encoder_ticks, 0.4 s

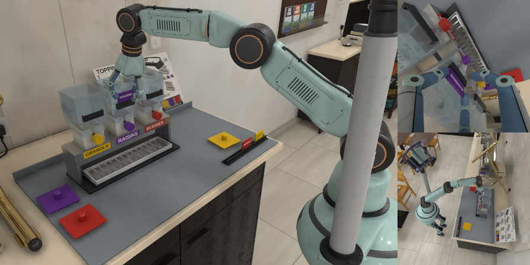R joints -23 45 40 -7 78 -96, 650 253 297, 23 1 -97, -48 87 -10, 55, tips 0 -41 147, 21 12 143, -34 23 147. Torso joints 310. Base. Camera -193 792 698, 61 -63 -49, -71 -70 1
1783,2560,2503,1972,2936,959,55,0,-41,147,21,12,143,-34,23,147,310,0,0,2048

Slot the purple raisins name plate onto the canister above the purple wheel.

1781,2543,2535,1971,2923,963,83,0,-51,147,40,23,146,-44,26,147,310,0,0,2048
